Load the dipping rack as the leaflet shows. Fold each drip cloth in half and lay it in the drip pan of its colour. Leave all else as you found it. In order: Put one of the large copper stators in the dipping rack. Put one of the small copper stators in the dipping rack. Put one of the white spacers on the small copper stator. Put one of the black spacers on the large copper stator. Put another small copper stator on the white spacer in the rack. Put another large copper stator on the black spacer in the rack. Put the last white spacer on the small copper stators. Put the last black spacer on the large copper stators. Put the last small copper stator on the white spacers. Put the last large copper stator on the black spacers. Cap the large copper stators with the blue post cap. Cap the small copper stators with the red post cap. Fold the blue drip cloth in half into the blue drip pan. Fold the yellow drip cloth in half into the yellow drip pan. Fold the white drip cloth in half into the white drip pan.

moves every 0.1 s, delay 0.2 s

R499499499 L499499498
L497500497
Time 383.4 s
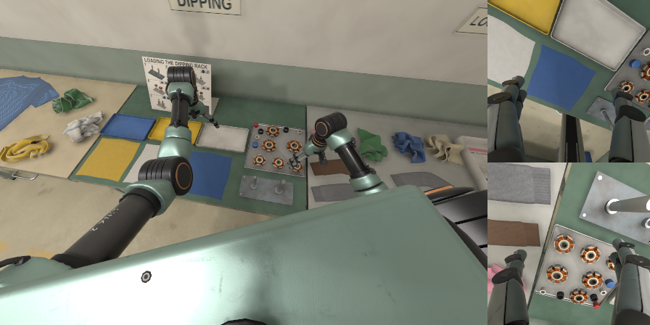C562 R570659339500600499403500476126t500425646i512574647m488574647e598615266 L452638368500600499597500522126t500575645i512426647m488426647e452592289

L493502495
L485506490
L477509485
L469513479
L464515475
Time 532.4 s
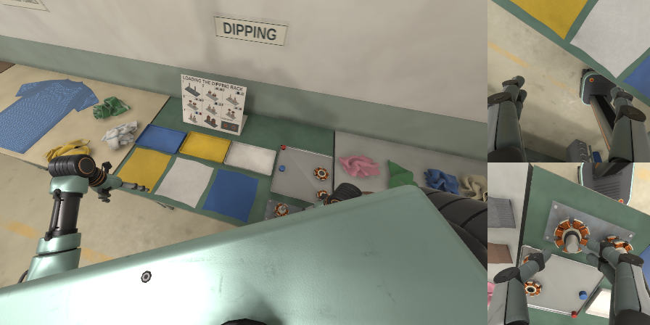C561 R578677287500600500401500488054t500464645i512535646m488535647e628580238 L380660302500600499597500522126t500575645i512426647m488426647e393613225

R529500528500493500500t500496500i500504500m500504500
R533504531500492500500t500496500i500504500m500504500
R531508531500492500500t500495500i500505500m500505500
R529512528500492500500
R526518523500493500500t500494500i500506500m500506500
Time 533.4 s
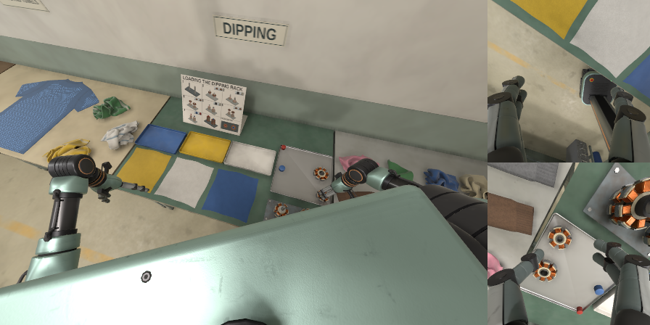C561 R604689313500600499407499462077t500452645i512546647m488546647e624591248 L380660302500600499597500522126t500575645i512426647m488426647e392613225

R503531503
R501520499501499499500
R500511498
R500504499
hold
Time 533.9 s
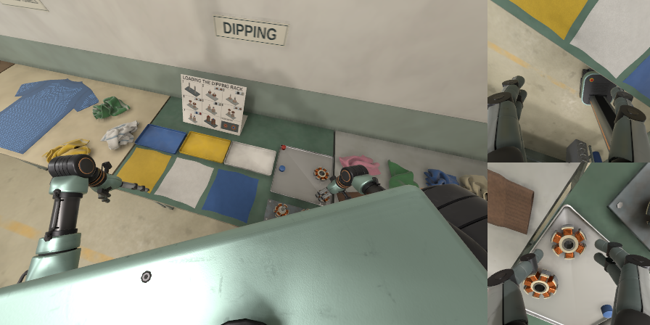C561 R607705316500600499410500456078t500452645i512547647m488547647e613605247 L380660302500600499597500522126t500575645i512426647m488426647e393613224

hold
R500500499
hold
hold
hold
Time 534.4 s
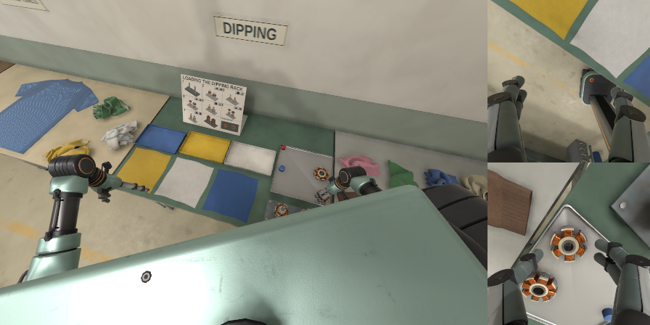C561 R607706316500600500410500456078t500452645i512547647m488547647e612606247 L380660302500600499597500522126t500575645i512426647m488426647e393613224

hold
R500500499
R500503498
R499507498
R499510498500499500500
R499512498
R499512499
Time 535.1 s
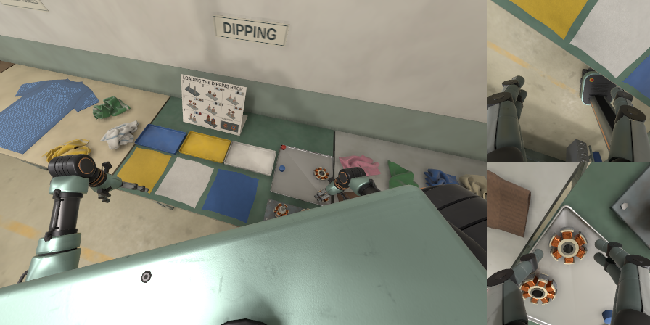C561 R607708315500600500410500456078t500452645i512547647m488547647e610608247 L380660302500600499597500522126t500575645i512426647m488426647e393613225

R499509500
R500505500
hold
hold
hold
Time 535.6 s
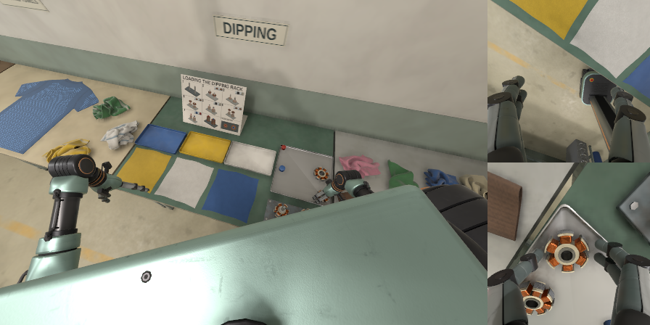C561 R607713315500600500411500455078t500452645i512547647m488547647e607610248 L380660302500600499597500522126t500575645i512426647m488426647e393613224

hold
hold
R500499498
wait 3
Rt500505500i500495500m500496500
hold
Ri500495500m500496500
Rt500505500i500495500m500495500
Rt500500501i500495500
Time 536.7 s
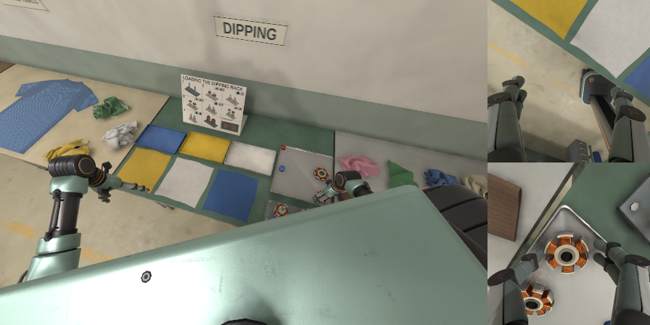C561 R607713315500600500411500455071t500455645i512543647m488545647e607610248 L380660302500600499597500522126t500575645i512426647m488426647e393613225

Rt500499500i500495500m500495500
Ri500495500m500495500
Ri500495500m500495500
Ri500495500m500495500
Ri500501500m500495500
Rm500495500
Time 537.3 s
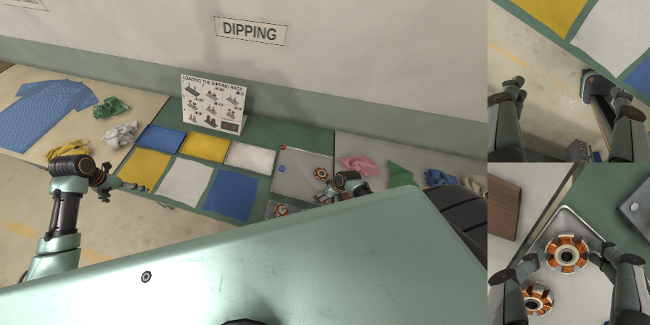C561 R606713315500600500411500455064t500455645i512536647m488538647e607610248 L380660302500600499597500522126t500575645i512426647m488426647e393613225

Rt500504500i500497499m500497499
Rt500512499i500490498m500492498
Rt500520497i500484497m500487497
Rt500521497i500485498m500484497
Rt500521496i500483497m500483497
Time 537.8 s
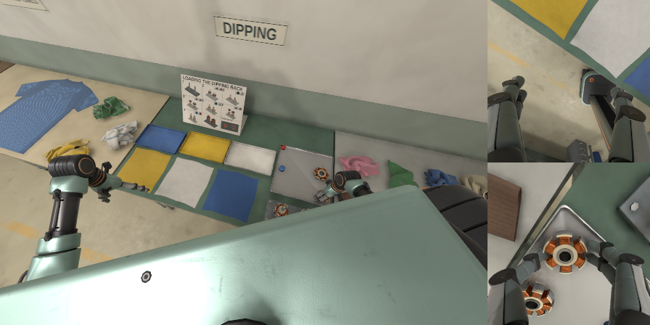C561 R606713315500600500411500455058t500459645i512533646m488534646e607610248 L380660302500600499597500522126t500575645i512426647m488426647e393613225

Rt500521496
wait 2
R500495499
R500489499
R500481500
R500473500
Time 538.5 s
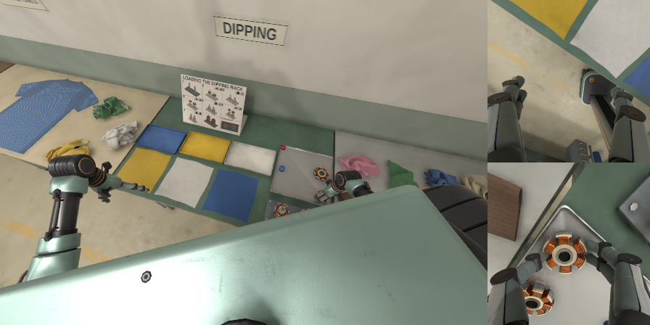C561 R606711315500600500411500455055t500460645i512532646m488533647e608609247 L380660302500600499597500522126t500575645i512426647m488426647e393613224

R495463499500501500500
R486457496500503500500
R474460490500504500500
R464467485499504501500
R459472484500504501500
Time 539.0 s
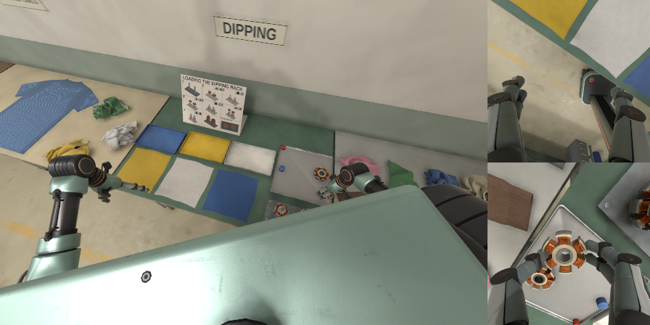C561 R601693314501600500409501458055t500460645i512532646m488533647e619597245 L380660302500600499597500522126t500575645i512426647m488426647e392613224

R457475484500504500500
R457477484500505500500
R456477484500505501500
R456478484499504501500
R455480484499504500500
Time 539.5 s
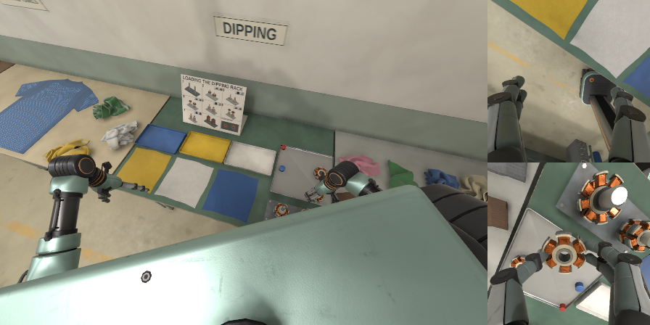C561 R579681306500600500406500466055t500460645i512532646m488533647e617599239 L380660302500600499597500522126t500575645i512426647m488426647e393613225

R454484483500505500500
R455487482500505500500
R457492482500504500500
R460497483500503500500
R465502485500502500500
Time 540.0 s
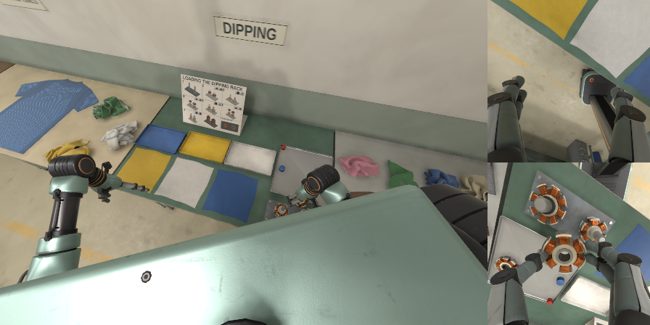C561 R556674298500600499404500473055t500460645i512532646m488533647e587617224 L380660302500600499597500522126t500575645i512426647m488426647e393613225

R472505488
R483507493
R494508497
R500506499
hold
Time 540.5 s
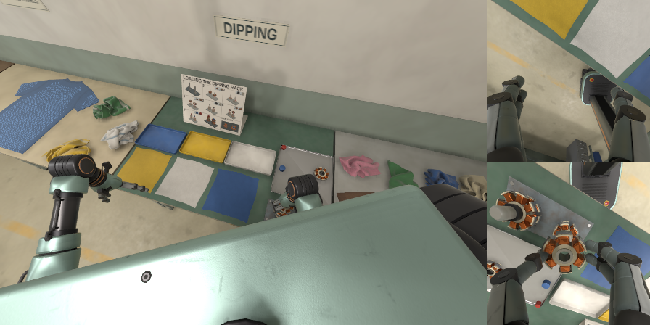C561 R544676293500600499403500475055t500460645i512532646m488533647e559620215 L380660302500600499597500522126t500575645i512426647m488426647e394613225

hold
hold
hold
R501501499
R502503500
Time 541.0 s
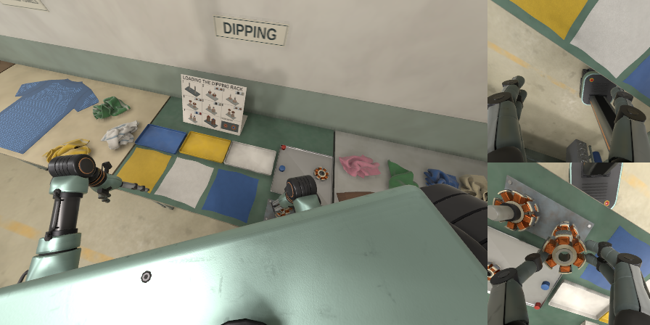C561 R544677293500600499403500475055t500460645i512532646m488533647e559620215 L380660302500600499597500522126t500575645i512426647m488426647e393613225

R503504500
R502503500
R501503500
R501503499
R501503499
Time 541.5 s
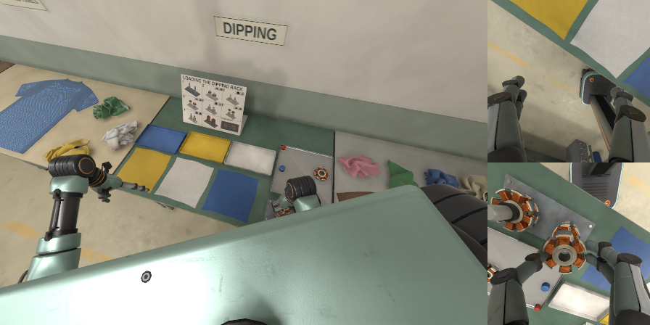C561 R544680293500600499403500475055t500460645i512532646m488533647e560620215 L380660302500600499597500522126t500575645i512426647m488426647e393613225

R502503499
R502503500
R501503500
R501504500
R501505499
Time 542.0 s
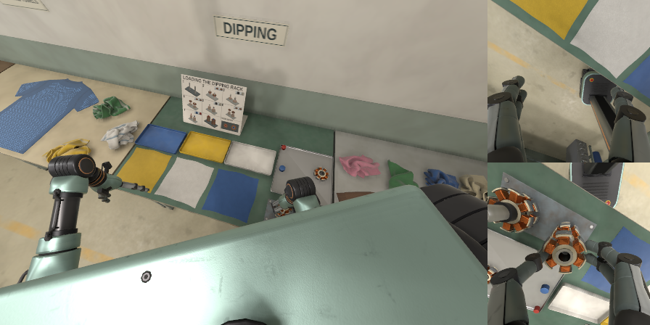C561 R544682293500600499403500475055t500460645i512532646m488533647e560620215 L380660302500600499597500522126t500575645i512426647m488426647e393613225

R501505499
R501504499
R501505499
R501505499
R501505499
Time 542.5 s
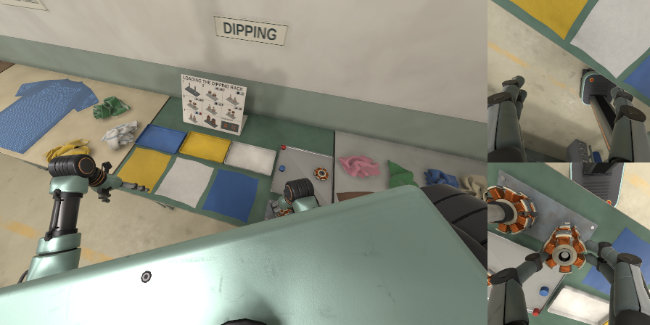C561 R544685293500600499403500475055t500460645i512532646m488533647e561620215 L380660302500600499597500522126t500575645i512426647m488426647e393613225

R501505499
R501505499
R501505499
R501504499
R501505499
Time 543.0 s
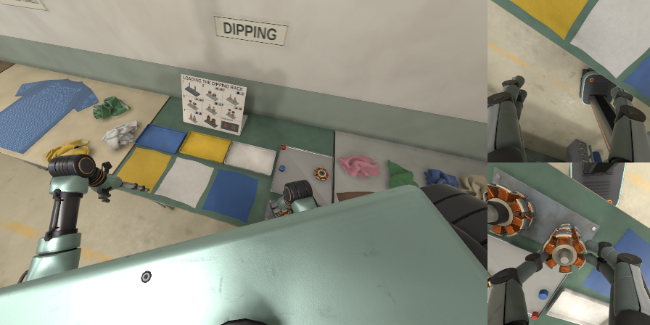C561 R544688293500600499403500475055t500460645i512532646m488533647e561620216 L380660302500600499597500522126t500575645i512426647m488426647e393613225

R501505499
R501499499
hold
hold
hold
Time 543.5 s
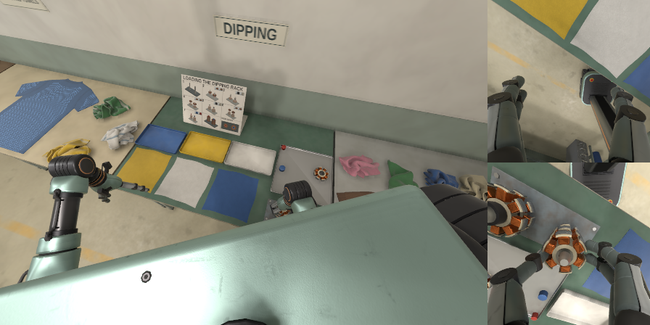C561 R545689293500600499403500475055t500461645i512532646m488533647e561620216 L380660302500600499597500522126t500575645i512426647m488426647e393613225

hold
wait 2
Rt500514498i500491498m500491498
Rt500500501i500505500m500505500
Rt500490501i500516501m500515500
Rt500488500i500518500m500517500
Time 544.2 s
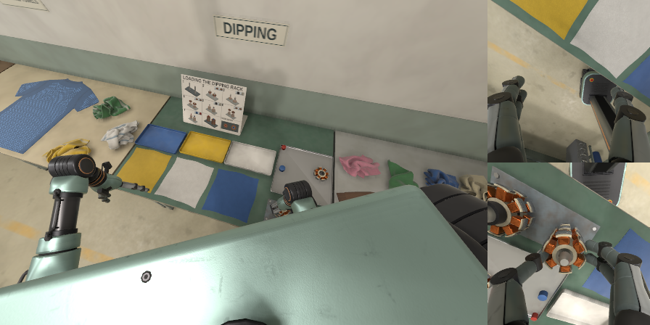C561 R544689293500600499403500475056t500460645i512533646m488534647e561620216 L380660302500600499597500522126t500575645i512426647m488426647e393613225

Rt500487500i500515500m500515500
Rt500489499i500507499m500507499
Rt500497500i500502500m500502500
Rt500501500
hold
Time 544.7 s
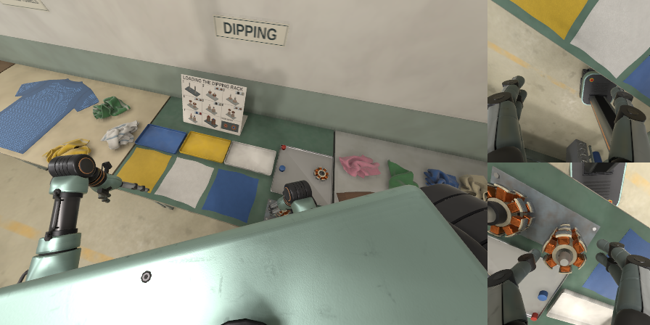C561 R544689293500600499403500475086t500447645i512550647m488551647e561620216 L380660302500600499597500522126t500575645i512426647m488426647e393613225

Rt500502500
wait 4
R501500500
hold
hold
hold
R501496499
R502491499
R501482499
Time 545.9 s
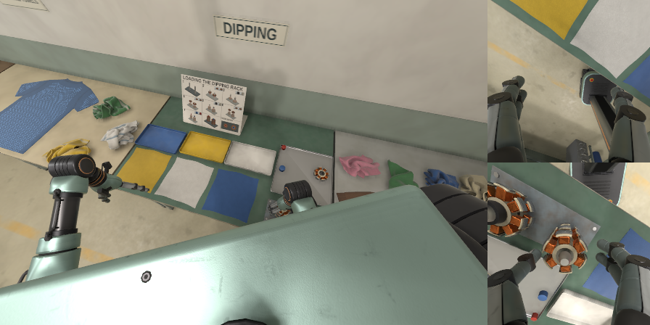C561 R545689294500600499403500475085t500449645i512550647m488550647e561621216 L380660302500600499597500522126t500575645i512426647m488426647e393613225

R502474500
R508469505
R518469512t500499500i500501500m500501500
R528480521500499500500
R535493526t500498500i500502500m500502500
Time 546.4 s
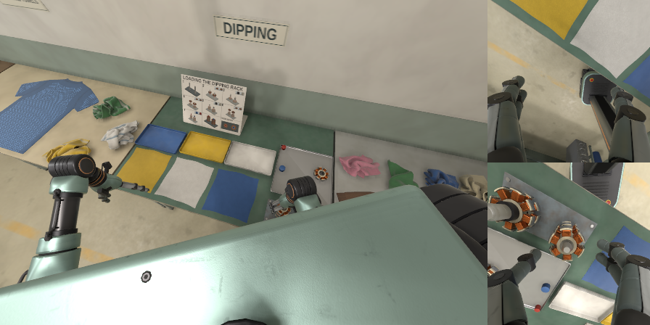C561 R547677295500600500403500475085t500449645i512550647m488550647e568621219 L380660302500600499597500522126t500575645i512426647m488426647e393613225

R538501529499498500500
R538502529t500498500i500502500m500502500
R536501529500498500500
R534500528t500498500i500502500m500502500
R534501527501498501500
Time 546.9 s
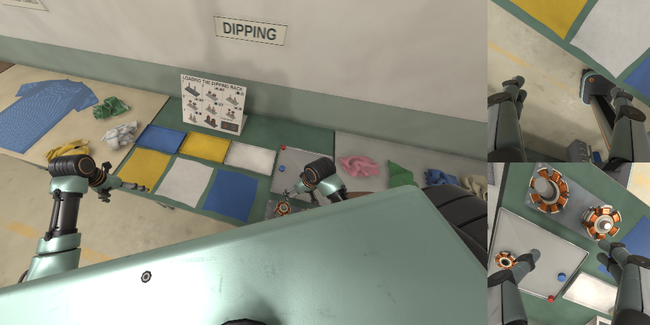C561 R564675309501600499404500472089t500447645i512552647m488552647e600614239 L380660302500600499597500522126t500575645i512426647m488426647e392613224

R535502528501498501500t500498500i500502500m500502500
R535504529500498500500i500502500
R535506530500498500500t500498500i500502500m500502500
R535510529500498500500i500502500
R534513527501498500500t500498500i500502500m500502500
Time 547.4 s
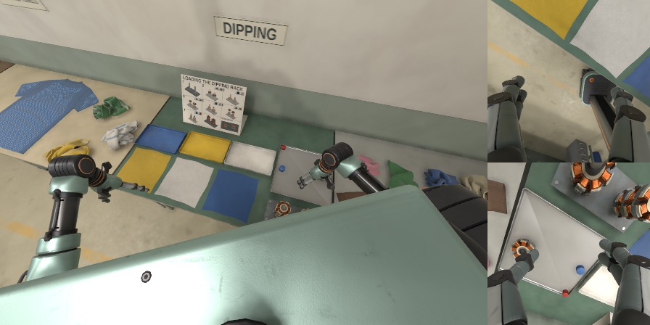C561 R582676324500600499405500469093t500444645i512555647m488554647e613605253 L380660302500600499597500522126t500575645i512426647m488426647e393613225

R532516525501498499500
R532518525501498499500t500498500i500502500m500502500
R531521525
R530524525500498500500
R527528523
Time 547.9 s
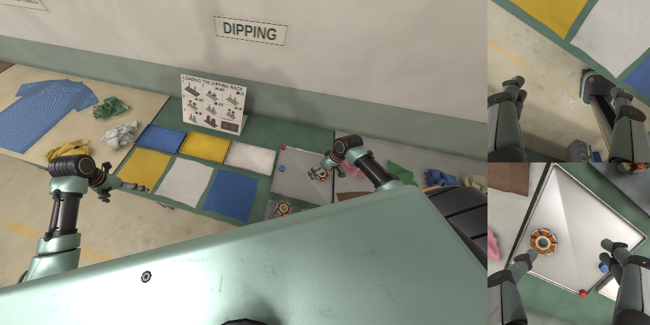C561 R599685339500600499406499466097t500442645i512557647m488557647e609607263 L380660302500600499597500522126t500575645i512426647m488426647e393613224

R524532519501498499500
R516532511
R509529504
R504521500
R501512498
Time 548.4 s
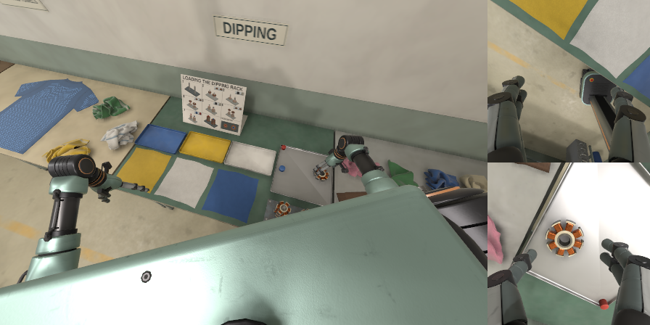C562 R611700348500600499407499464099t500441645i512557647m488557647e599611275 L380660302500600499597500522126t500575645i512426647m488426647e393613224

R500505498
hold
R500499500
hold
hold
hold
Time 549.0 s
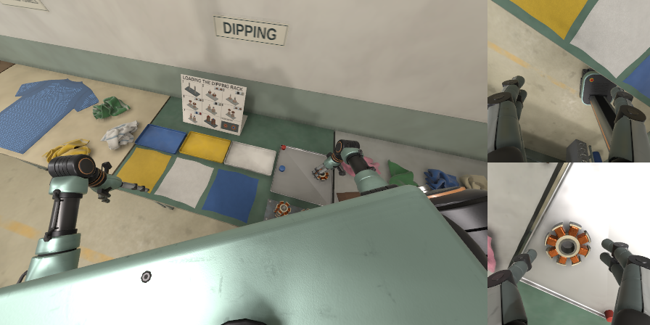C562 R612705348500600499407500464099t500441645i512557647m488557647e597612277 L380660302500600499597500522126t500575645i512426647m488426647e393613224

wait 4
R499500499
R499503499
R499507498
R500511498
R500513499
R500513499
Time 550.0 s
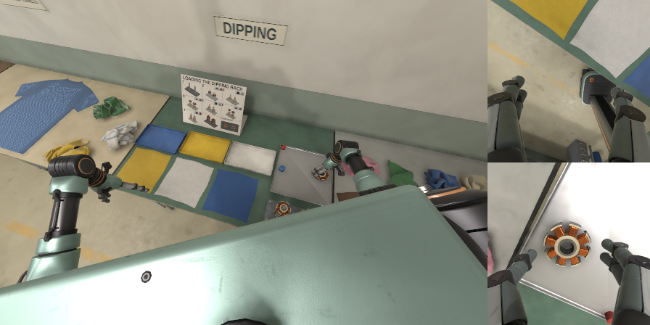C561 R612707348500600499407500464099t500441645i512557647m488557647e595613278 L380660302500600499597500522126t500575645i512426647m488426647e393613224

R500509499500499500500
R500506499
R499502499
hold
hold
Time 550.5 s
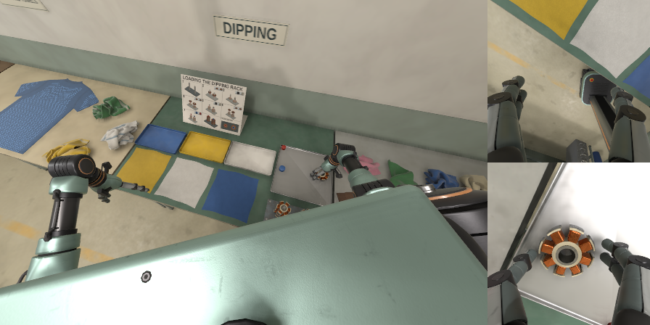C562 R612713348500600499407500463099t500441645i512557647m488557647e592613282 L380660302500600499597500522126t500575645i512426647m488426647e393613224

hold
Rt500506500i500497500m500497500
Ri500496500m500496500
hold
Ri500496500m500496500
Ri500496500m500496500
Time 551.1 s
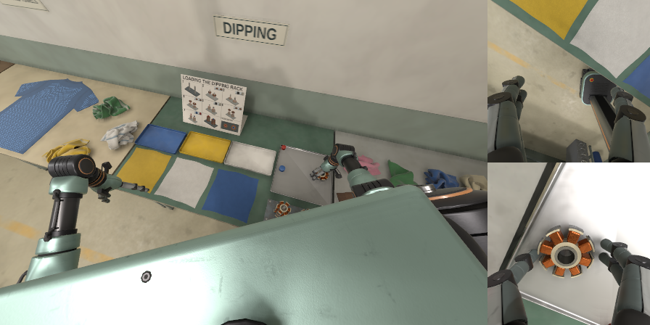C562 R611713348500600499407500463089t500447645i512553647m488553647e592613282 L380660302500600499597500522126t500575645i512426647m488426647e393613224

Rt500501500i500496500m500496500
Rt500502500i500496500m500496500
Rt500503500i500496500m500496500
Rt500504500i500496500m500496500
Rt500499500i500495500m500496500
Ri500495500m500496500
Ri500495500m500495500
Ri500500499
Rt500506500i500498500m500498500
Rt500515500i500491500m500492500
Rt500524499i500484499m500485499
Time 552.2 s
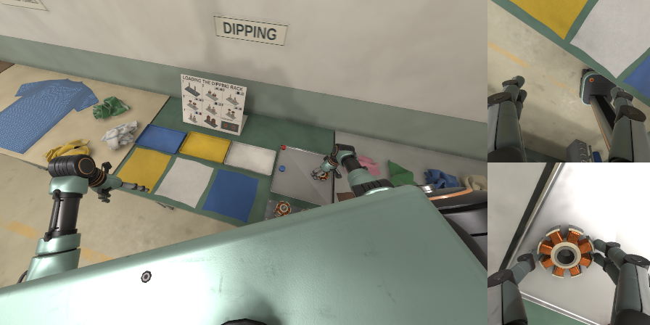C562 R611713348500600499407500463077t500450645i512544647m488544647e592613282 L380660302500600499597500522126t500575645i512426647m488426647e393613224

Rt500525498i500482498m500482498
R500498499t500525497i500480497m500480497
R500495499t500525496m500481497
R500490499t500525496m500481497
R501481500
R500473498500501500500
R498462494500502500500
